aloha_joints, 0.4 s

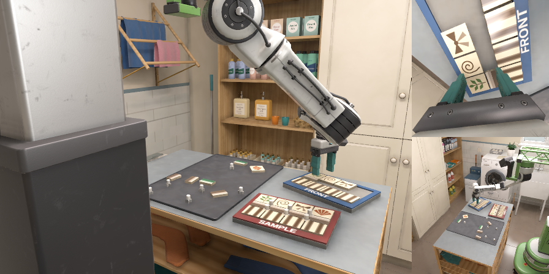R joints 47 48 -83 81 47 -90 -31, 875 -88 64, 0 0 -100, -89 46 0, 67. Torso joints 601. Base. Camera -271 -338 472, 80 55 -24, 56 -83 -2
[0.827, 0.835, -1.443, 1.418, 0.825, -1.563, -0.544, 0.71, 0.601, 0.000, 0.000, 0.000]

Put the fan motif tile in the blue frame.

[0.580, 0.801, -1.381, 1.409, 0.781, -1.595, -0.130, 0.71, 0.600, 0.000, 0.000, 0.000]
